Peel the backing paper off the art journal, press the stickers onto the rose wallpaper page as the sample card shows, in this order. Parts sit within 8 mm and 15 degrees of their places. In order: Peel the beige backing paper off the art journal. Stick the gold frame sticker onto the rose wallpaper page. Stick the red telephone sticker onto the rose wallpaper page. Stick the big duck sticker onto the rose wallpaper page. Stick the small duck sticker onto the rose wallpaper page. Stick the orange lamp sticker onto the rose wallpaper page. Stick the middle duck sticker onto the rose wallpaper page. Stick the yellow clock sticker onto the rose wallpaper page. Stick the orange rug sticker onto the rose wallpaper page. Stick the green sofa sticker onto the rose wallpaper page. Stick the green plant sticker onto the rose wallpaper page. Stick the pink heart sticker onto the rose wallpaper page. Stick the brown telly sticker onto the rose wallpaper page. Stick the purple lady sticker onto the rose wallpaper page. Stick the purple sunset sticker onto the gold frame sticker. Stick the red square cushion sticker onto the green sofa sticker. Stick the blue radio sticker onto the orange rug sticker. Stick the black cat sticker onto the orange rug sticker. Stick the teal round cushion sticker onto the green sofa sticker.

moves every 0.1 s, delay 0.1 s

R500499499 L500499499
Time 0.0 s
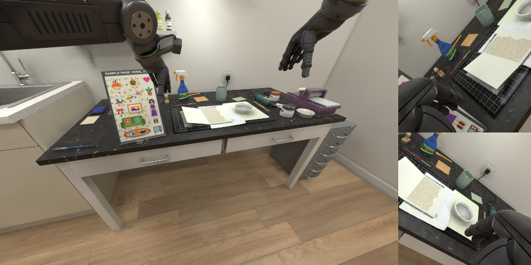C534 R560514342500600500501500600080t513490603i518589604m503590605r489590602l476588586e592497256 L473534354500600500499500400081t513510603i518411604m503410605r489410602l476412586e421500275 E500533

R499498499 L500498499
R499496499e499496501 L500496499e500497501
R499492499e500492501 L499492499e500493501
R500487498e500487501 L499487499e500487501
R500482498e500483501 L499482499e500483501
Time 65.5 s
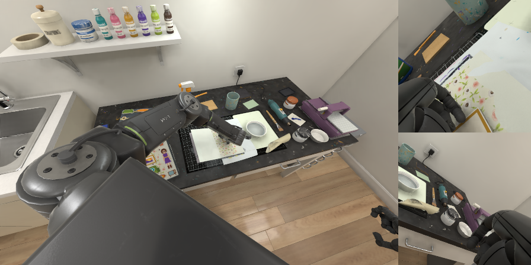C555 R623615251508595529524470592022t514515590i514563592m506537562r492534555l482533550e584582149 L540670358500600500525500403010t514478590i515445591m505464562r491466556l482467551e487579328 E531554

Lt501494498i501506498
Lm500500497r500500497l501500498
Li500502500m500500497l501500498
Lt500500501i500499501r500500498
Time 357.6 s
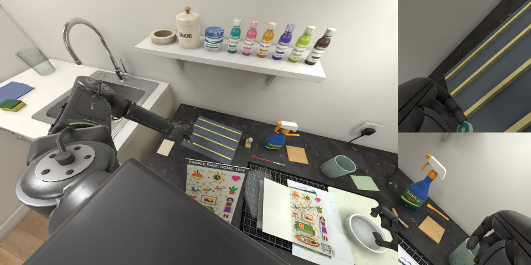C555 R623615251508595529524470592022t514515590i514563592m506537562r492534555l482533550e585582149 L488658355501600500461500408006t514474590i515450591m506463553r492465548l482465543e420565328 E531554

L554485493500478500500e555508521
L561489492500477501500
L565490491500477500500
L568492489500477500500e578510512
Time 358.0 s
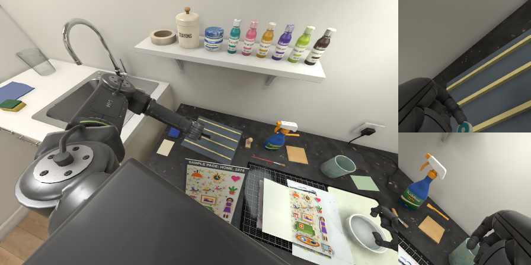C555 R623615251508596529524470592022t514515590i514563592m506537562r492534555l482533550e585582148 L507653353500600500487500401006t514474590i515450591m506463553r491465547l482465543e440568335 E531554

L569493488500478500500e586503507
L569494488500479500500e592492502
L567494489500481500500e592486495
L564495490500482500500e590483487
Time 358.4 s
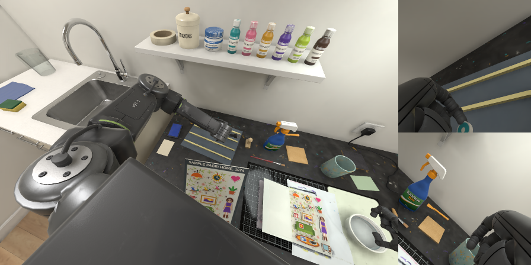C555 R623615251508596529524470592022t514515590i514563592m506537562r492534555l482533550e585582148 L529651350501600499511499401006t514474590i515450591m506463553r491465547l482465543e467568337 E531554

L556495491500485500500e575486483
L547495493501487500500e559494481
L535496494501491500500e541501483
L524497496500494500500e527504487
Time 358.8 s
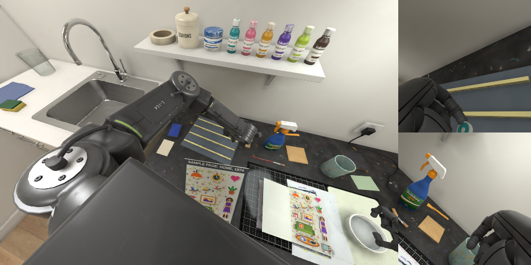C555 R623615251507596529524470592022t514515590i514563592m506537562r492534555l482533550e584582149 L545650347500600500526500404006t514474590i515450591m506463553r491465547l482465543e488565332 E531554

L513498497
hold
Lt501496499i501505498r500499499
L499500499501500499500t500498499i500503499r500499500
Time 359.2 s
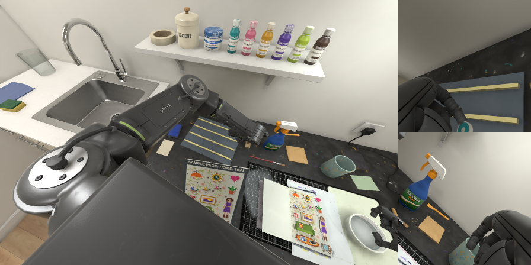C555 R623615251508595529524470592022t514515590i514563592m506537562r492534555l482533550e584582148 L549650347500600499529499404006t514474590i515450591m506463553r491464547l482465543e491566330 E531554

Lm500500502r500500501l500500501
Lr500501502l500500502
L499499500500500500500t500498499m500500502
hold
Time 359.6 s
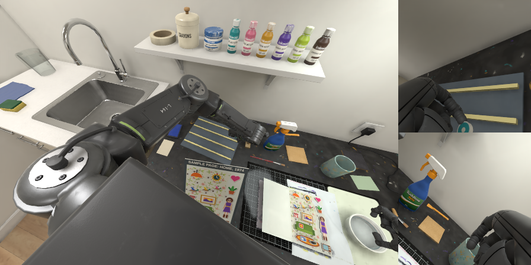C555 R623615251507595529524470592022t514515590i514563592m506537562r492534555l482533550e584582148 L549650347500600500529500404006t514475590i515449592m506463555r491465549l482465544e491566330 E531554

hold
hold
B498497493
B494493481
B489488468
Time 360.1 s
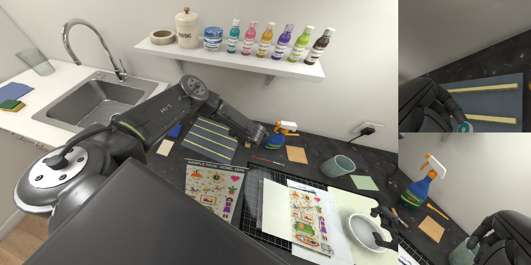C555 R623615250508596528524471592022t514515590i514563592m506537562r492534555l482533550e584582146 L549650346500600500529500404006t514475590i515449592m506463555r491465549l482465545e493566328 E531554

B484483456
B480478445
B477476436
B475474429
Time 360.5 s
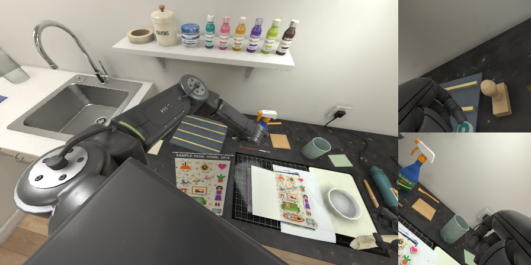C555 R623615250508596529524470592022t514515590i514563592m506537562r492534555l482533550e583582143 L549650346500600500529500404006t514475590i515449592m506463555r491465549l482465545e495565327 E531554

B474473426
B473472425
B473472426
B475473429
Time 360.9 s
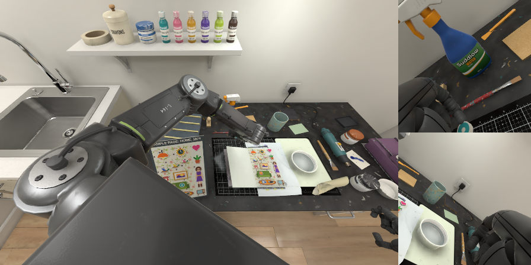C555 R623615250507596529524470592022t514515590i514563592m506537562r492534555l482533550e583582144 L549650346500600500529500404006t514475590i515449592m506463555r491465549l482465545e495566327 E531554

B477476435
B480479444
B484483455
B489488467
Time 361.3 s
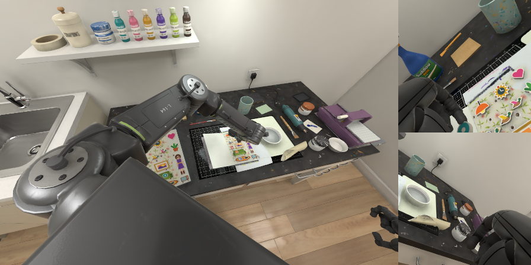C555 R622615251507595529524470592022t514515590i514563592m506537562r492534555l482533550e583582147 L549650347500600500529500404006t514475590i515449592m506463555r491465549l482465545e493566330 E531554

B494493480
hold
hold
hold
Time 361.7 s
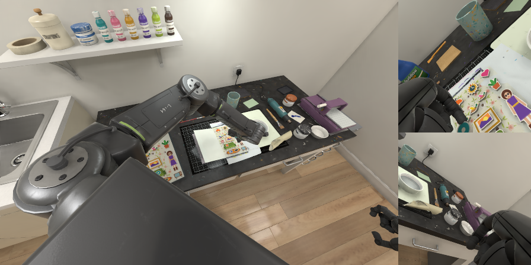C555 R622615251507595529524470592022t514515590i514563592m506537562r492534555l482533550e584582149 L549650347500600500529500404006t514475590i515449592m506463555r491465549l482465545e491566330 E531554

hold
hold
L499499498
hold
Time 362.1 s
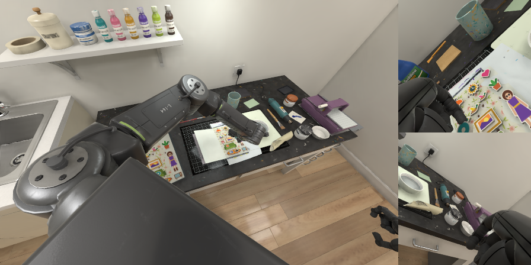C555 R623615251507595529524470592022t514515590i514563592m506537562r492534555l482533550e584582149 L549650347500600500529500404006t514475590i515449592m506463555r491465549l482465545e491566330 E531554

hold
hold
hold
hold
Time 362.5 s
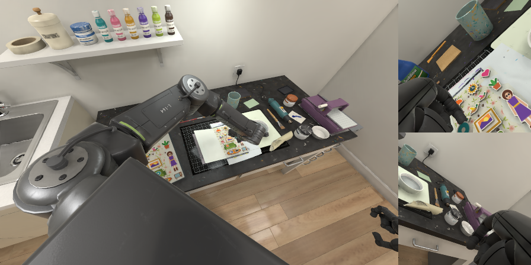C555 R623615251507596529524470592022t514515590i514563592m506537562r492534555l482533550e584582148 L549650347500600500529500404006t514475590i515449592m506463555r491465549l482465545e491566330 E531554

L499503500
L498509500
L498518501
L497525502
L497530502
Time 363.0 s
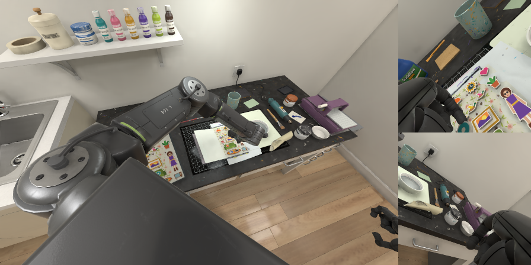C555 R623615251507595529524470592022t514515590i514563592m506537562r492534555l482533550e584582149 L549652347500600500529500404006t514475590i515449592m506463555r491465549l482465545e492567329 E531554

L497531502i501504498m500500501r500500501
L497529501t500497499i501505497
L498526501i501506497m500500499r500500499l501500499
L498522501t500496498m500500498r500499498e507514490
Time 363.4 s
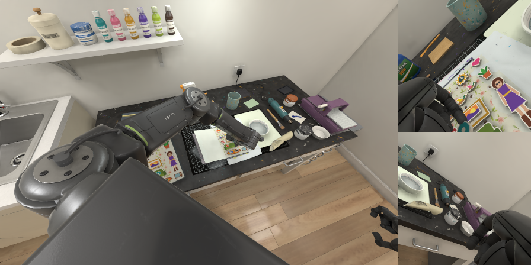C555 R623615251508595529524470592022t514515590i514563592m506537562r492534555l482533550e584582148 L548663348500600500529500404006t514475590i515449591m506463556r491465550l482465545e493576325 E531554

L498518500t500495498
L498514500t500496499m500500498r500499498l500500499
L498510500t500497499i501504498r500500499
Lt500499500i500501500m500500501r500501500
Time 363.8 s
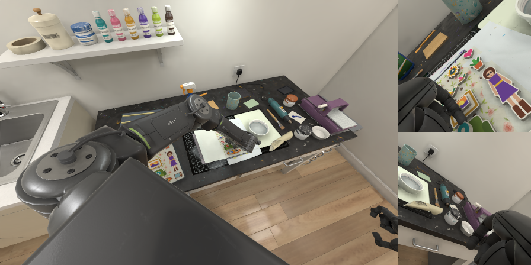C555 R623615251508595529524470592022t514515590i514563592m506537562r492534555l482533550e584582149 L548669348500600500529500404006t514475590i515450591m506463554r492464548l482465543e495579323 E531554

Lt500501500i500499500m500500501r500500501l500500501
Li500499500r500500501
L499500499t500502500i500498500
Lt500503500
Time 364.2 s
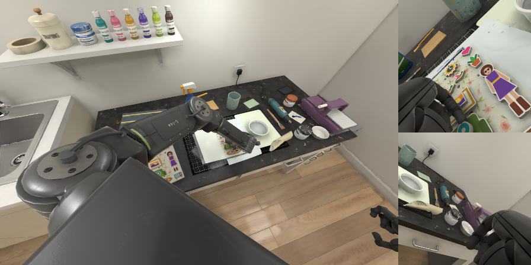C555 R623615251507595529524470592022t514515590i514563592m506537562r492534555l482533550e584582148 L548670348500600500529500404008t514476591i515448592m506463554r492464548l482465544e495580323 E531554

Lt500504500i500497499
Lt500502499i499497499
Lt500500499
Lt500499500
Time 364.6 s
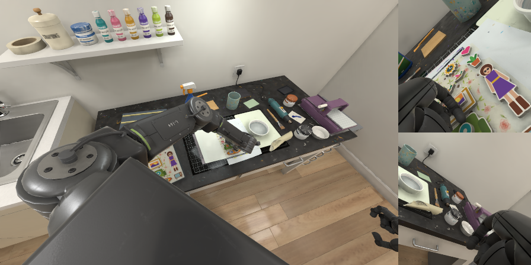C555 R623615251507595529524470592022t514515590i514563592m506537562r492534555l482533550e584582149 L548670348500600500529500404012t514479590i515445591m506463554r492465549l482465544e495580323 E531554

hold
Li500500501
L499499500
L499496500
L499493500t501497500i500502500m500501508r500502507l501502506
L499492500t501495500i501505500
L499492500
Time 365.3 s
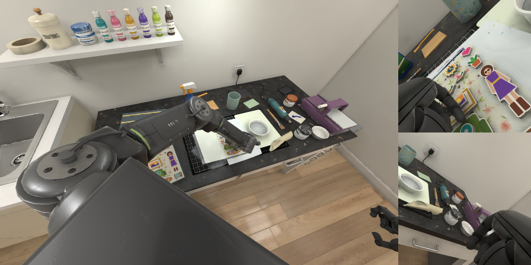C555 R623615251507595529524470592022t514515590i514563592m506537562r492534555l482533550e584582149 L548670348500600500529500404011t514478590i515445592m506463556r492465550l482466545e495579323 E531554

Lt500496500i500505500
Li500505500
L499499500t500498500i501505500
L499501500t500498500i501505500
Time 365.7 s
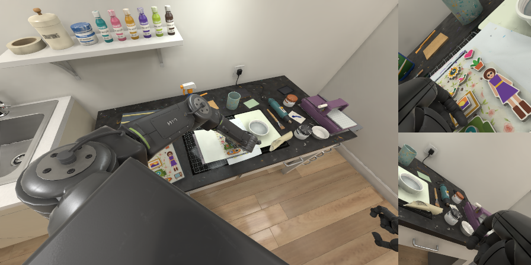C555 R623615251507595529524470592022t514515590i514563592m506537562r492534555l482533550e584582149 L548668348500600500529500404003t515473590i515451592m506464562r492466555l482467550e494578324 E531554

L499503500t500497500i501505500
L498505499t500496500
L498506499t500496500
L499507499t500496500
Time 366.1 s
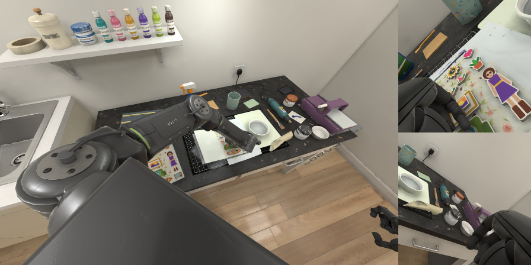C555 R623615251507595529524470592022t514515590i514563592m506537562r492534555l482533550e584582148 L548669348500600500529500404000t515469591i516457592m506464562r492466555l482467550e494579323 E531554

L499505500t500496500
Lt500496500
Lt500496500
Lt500499499i500502499
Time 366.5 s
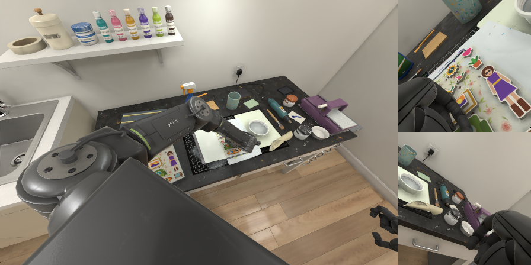C555 R623615251508595529524470592022t514515590i514563592m506537562r492534555l482533550e585582149 L548670348500600500529500404000t514466590i517457591m506464562r492466555l482467550e495580324 E531554

Lt501497498i501504498m500500499r500500498l500500499
Lt501495497i501506497m500500497l500500498
L498503499t501494497r500500497
L498499499m500500497l501500498
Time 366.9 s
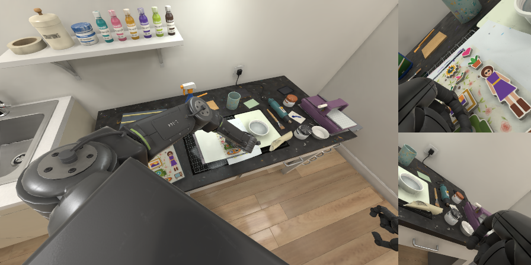C555 R623615251508595529524470592022t514515590i514563592m506537562r492534555l482533550e585582149 L548670348500600500529500404000t514467589i518459590m506464560r492466554l482467549e495580323 E531554

L499493499m500500497r500500498l501500498
L499482501r500500498
L500470503t501494498m500500498e496479512
L501459510t500501501i498498500m500500501e496472514
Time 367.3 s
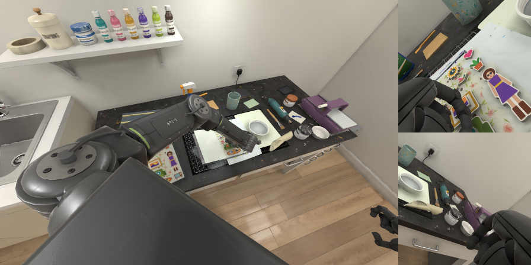C555 R623615251507596529524470592022t514515590i514563592m506537562r492534555l482533550e584582148 L548666348500600500529500404000t514466590i519459590m506464557r492467551l483467547e493577325 E531554

L504452517t499514504i497485503m500500503r500500502l500500501e495469514
L506450526t498523503i495473502m500500505r500501502l500500503e496470512
L508452532t499522501i496474501m500500504r500500502e500472508
L509459533r500500502e502478504
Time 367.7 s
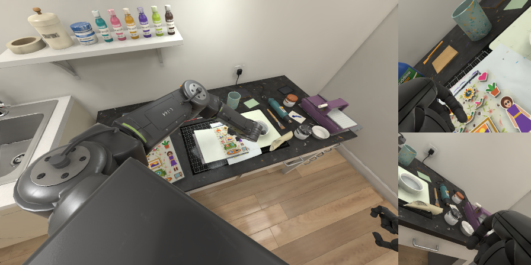C555 R623615251507595529524470592022t514515590i514563592m506537562r492534555l482533550e584582148 L550650355500600500529500404023t513486593i514436593m506464561r492467553l482467549e492567329 E531554

L508466531t500506499l500500501e503485502
L506476524
L504482517r500499501
L501490510
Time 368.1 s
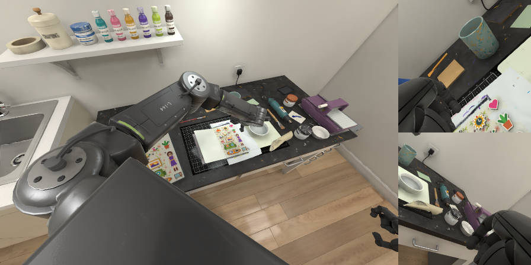C555 R623615251507595529524470592022t514515590i514563592m506537562r492534555l482533550e584582148 L553642364500600500529500404032t513491592i513429592m506464562r492467555l482467550e493563330 E531554

hold
hold
L499499500
hold
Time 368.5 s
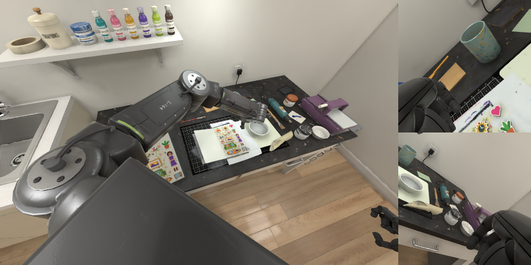C555 R623615251507595529524470592022t514515590i514563592m506537562r492534555l482533550e584582148 L553640365500600500529500404032t513492592i513429592m506464562r492466555l482467550e493562330 E531554

hold
hold
hold
hold
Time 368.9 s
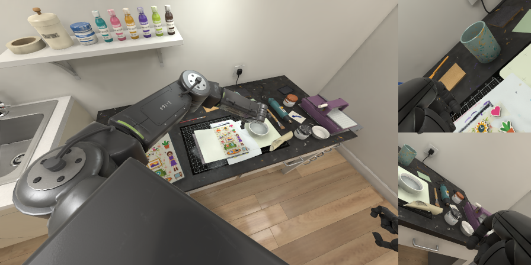C555 R623615251507595529524470592022t514515590i514563592m506537562r492534555l482533550e584582148 L553640365500600500529500404032t513492592i513429592m506464562r492466555l482467550e493562330 E531554

hold
hold
hold
hold
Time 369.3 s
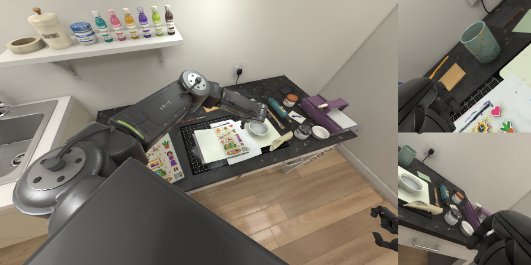C555 R623615251507595529524470592022t514515590i514563592m506537562r492534555l482533550e584582148 L553640365500600500529500404032t513492592i513429592m506464562r492466555l482467550e493562330 E531554

done
